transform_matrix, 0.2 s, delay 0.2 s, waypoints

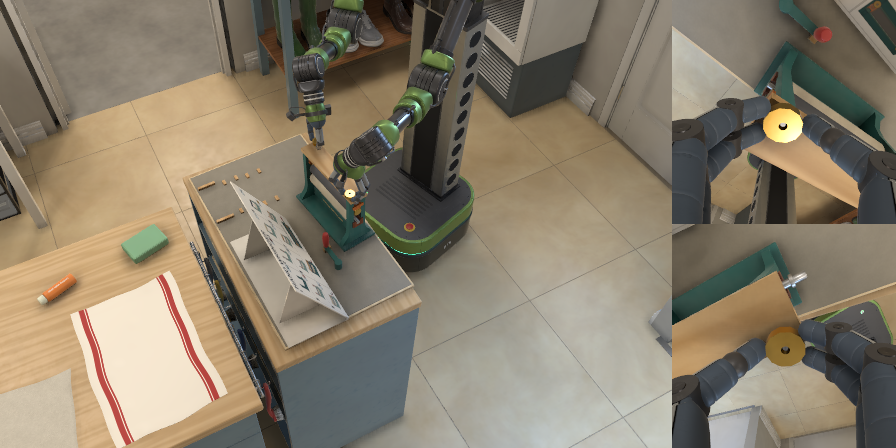R 630 121 1106, 0 -1 -100, -49 -87 1, 24, tips 0 -22 144, 12 19 146, -12 20 146. L 705 342 1107, 0 0 -100, 36 -93 -1, 24, tips 0 22 144, 12 -18 145, -12 -21 146. Base. Camera 1569 1249 2571, -41 -46 -79, -73 68 -2
right matrix: 0.874 -0.485 0.001 0.630 -0.485 -0.874 -0.007 0.121 0.004 0.006 -1.000 1.106; gripper: 0.024; thumb: 0.000 -0.022 0.144; index: 0.012 0.019 0.146; middle: -0.012 0.020 0.146
left matrix: 0.931 0.365 -0.004 0.705 0.365 -0.931 0.004 0.342 -0.002 -0.005 -1.000 1.107; gripper: 0.024; thumb: 0.000 0.022 0.144; index: 0.012 -0.018 0.145; middle: -0.012 -0.021 0.146
base: 0.000 0.000 0.000

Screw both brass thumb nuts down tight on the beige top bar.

right matrix: 0.867 0.498 0.004 0.628 0.498 -0.867 -0.002 0.122 0.002 0.004 -1.000 1.106; gripper: 0.028; thumb: 0.000 -0.026 0.145; index: 0.012 0.020 0.146; middle: -0.012 0.021 0.146
left matrix: 0.179 0.984 -0.007 0.706 0.984 -0.179 -0.005 0.343 -0.007 -0.006 -1.000 1.107; gripper: 0.026; thumb: 0.000 0.025 0.145; index: 0.012 -0.019 0.146; middle: -0.012 -0.019 0.146
